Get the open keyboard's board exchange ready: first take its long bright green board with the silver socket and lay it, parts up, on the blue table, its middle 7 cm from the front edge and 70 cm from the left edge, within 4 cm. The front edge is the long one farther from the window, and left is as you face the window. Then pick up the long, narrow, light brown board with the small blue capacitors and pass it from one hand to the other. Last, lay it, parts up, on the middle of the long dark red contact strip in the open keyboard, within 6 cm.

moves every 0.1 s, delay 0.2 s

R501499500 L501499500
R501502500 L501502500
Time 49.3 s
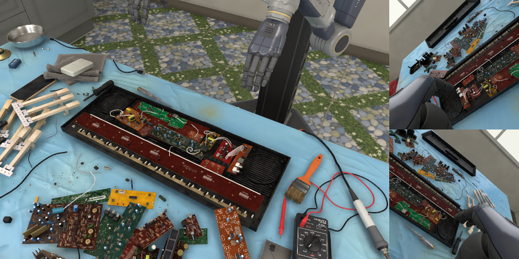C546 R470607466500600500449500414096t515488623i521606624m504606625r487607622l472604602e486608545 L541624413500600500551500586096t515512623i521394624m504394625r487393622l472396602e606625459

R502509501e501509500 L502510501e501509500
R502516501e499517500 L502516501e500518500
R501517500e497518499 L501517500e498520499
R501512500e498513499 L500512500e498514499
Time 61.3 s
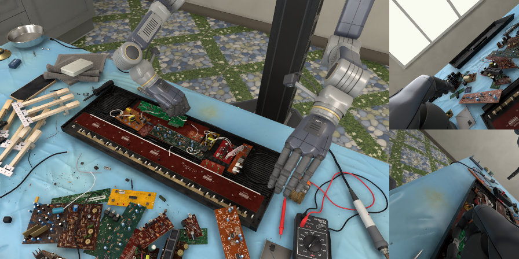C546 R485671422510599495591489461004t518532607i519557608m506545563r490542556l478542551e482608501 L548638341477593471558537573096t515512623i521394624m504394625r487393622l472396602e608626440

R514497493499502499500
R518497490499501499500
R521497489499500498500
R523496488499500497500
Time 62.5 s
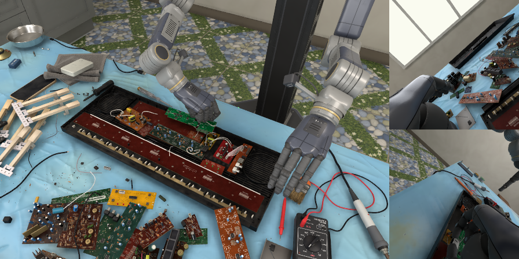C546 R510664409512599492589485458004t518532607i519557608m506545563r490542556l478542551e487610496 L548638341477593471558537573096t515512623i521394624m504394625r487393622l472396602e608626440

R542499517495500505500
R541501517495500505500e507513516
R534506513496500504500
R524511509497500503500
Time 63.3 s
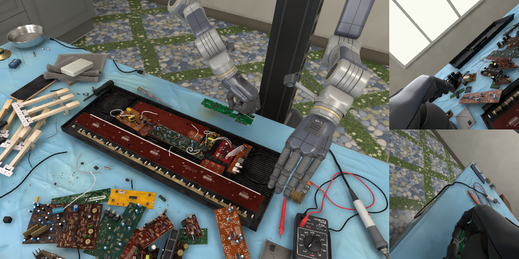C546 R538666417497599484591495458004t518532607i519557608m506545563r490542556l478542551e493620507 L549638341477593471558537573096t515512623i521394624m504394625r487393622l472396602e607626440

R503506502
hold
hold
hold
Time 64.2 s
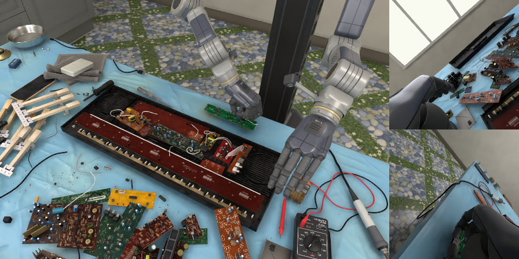C546 R540672418498599484591495458004t518532607i519557608m506545563r490543556l478542551e495622508 L549638341477593471558537573096t515512623i521394624m504394625r487393622l472396602e607626440

hold
R501501501
R501503502
R500504502
R500505501500499500500
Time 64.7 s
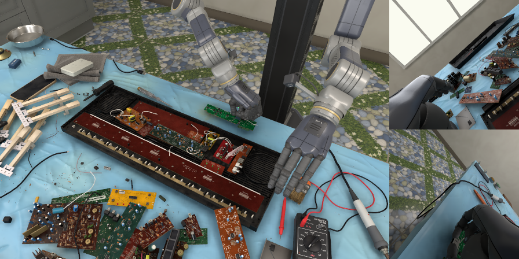C546 R540672417498599484591495458004t518532607i519557608m506545563r490543556l478542551e495622508 L549638341477593471558537573096t515512623i521394624m504394625r487393622l472396602e607626440

R500505501t501505499i501492498
R500505501t500496504i499503504m500500502r500499502l500499501
R500504501t500502503i499502503m500499511r500497510l501497508
R501501501t500503502
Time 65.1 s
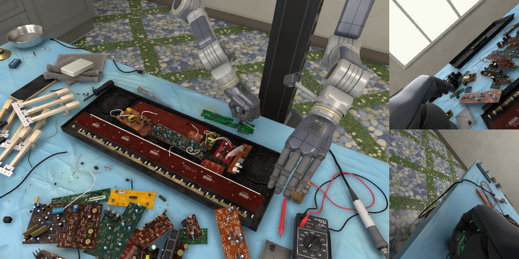C546 R540675418498599484591495459000t517537603i520548605m506545563r490543556l478542551e495622508 L549638341477593471558537573096t515512623i521394624m504394625r487393622l472396602e607626440

Rt500503502
R500500501t501503501
Rt500503501
Rt500504501
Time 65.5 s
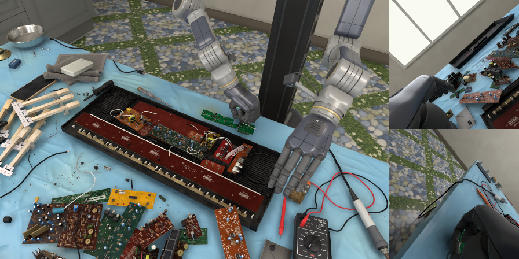C546 R540675418498599484591495459000t517539606i519552608m506543574r490540566l479539559e496622508 L549638341477593471558537573096t515512623i521394624m504394625r487393622l472396602e607626440

Rt501500500
Rt501503498i501494497m500500499r500500499l500501499
Rt502506496i502491495m500500497r500500497l500500497
Rl501500497
Rt501505497i501494496
Rt501499499i500502498m500500501r500500501l501500501
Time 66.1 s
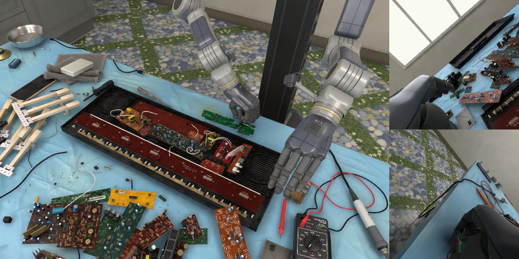C546 R539675418498599484591495459000t517541605i519551608m507543572r490540564l479539557e496622508 L549638341477593471558537573096t515512623i521394624m504394625r487393622l472396602e607626440

Rt501491502i499511500m500500502r500500502l500500502
Rt500488502i498514501
Rt500489502i498512501m500500502r500500502l500500502
Rt500490502
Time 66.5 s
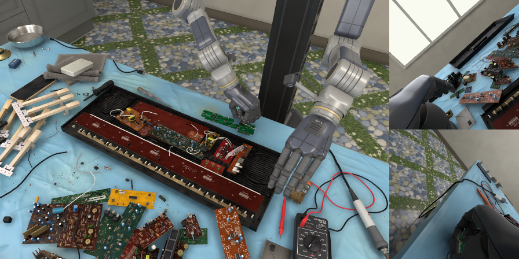C546 R540675418498599484591495459000t518538605i519557607m507543572r490540564l479539558e496622508 L549638341477593471558537573096t515512623i521394624m504394625r487393622l472396602e608626440

R500499500t500497500l500500501
hold
R500496501
R500489501t500501500
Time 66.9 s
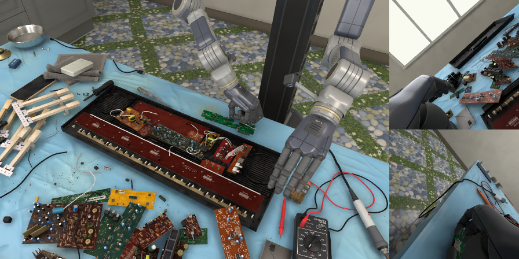C546 R540675418498599484591495459012t517527607i517566608m507543574r490540566l479539559e496622508 L549638341477593471558537573096t515512623i521394624m504394625r487393622l472396602e607626440

R500479501
R498468500499501499500
R492465499498502497500
R482470499497505493500
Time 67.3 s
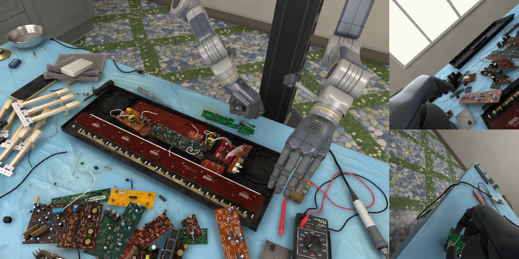C546 R539669418498599484591495459011t517528607i517566608m507543574r490540566l479539559e495622508 L549638341477593471558537573096t515512623i521394624m504394625r487393622l472396602e607626440

R472477498496507489500
R466483496495509486500
R464486496494510485500e500504516
R463487496494510485500
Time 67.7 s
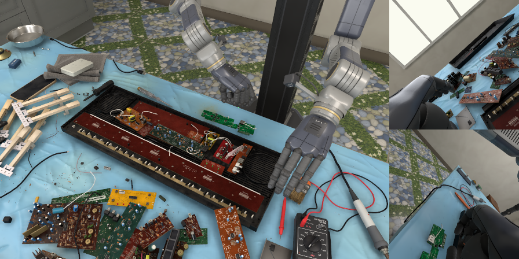C546 R530656416509597478586481452011t518528607i517566608m507543574r490540566l479539559e492621512 L549638341477593471558537573096t515512623i521394624m504394625r487393622l472396602e607626440

R463487495494510486500
R463487496494510486500
R463487496493510485500
R464487496493510485500
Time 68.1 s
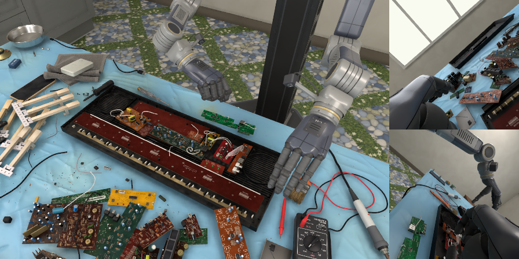C546 R515650414526591466571459443011t518528607i517566608m507543574r490540566l479539559e493623518 L548638341477593471558537573096t515512623i521394624m504394625r487393622l472396602e607626440

R464487496494510486500
R464487496494510486500
R464487496494510486500
R465488496494510486500e494495495
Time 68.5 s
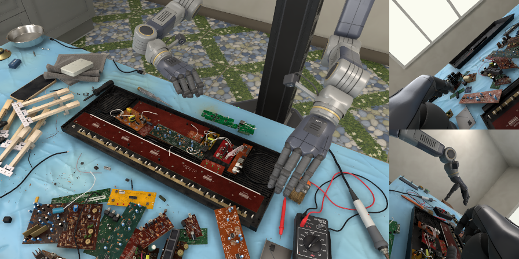C546 R499644411539579453550439438011t518528607i517566608m507543574r490540566l479539559e494624519 L548638341477593471558537573096t515512623i521394624m504394625r487393622l472396602e607626440

R468488496494509487500
R473490497495507489500
R483493498497505492500
R493497499
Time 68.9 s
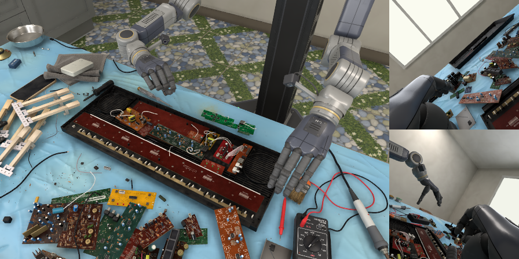C546 R483639409546565440527425439011t518528607i517566608m507543574r490540566l479539559e492623517 L548638341477593471558537573096t515512623i521394624m504394625r487393622l472396602e608626440

hold
R501499501
hold
hold
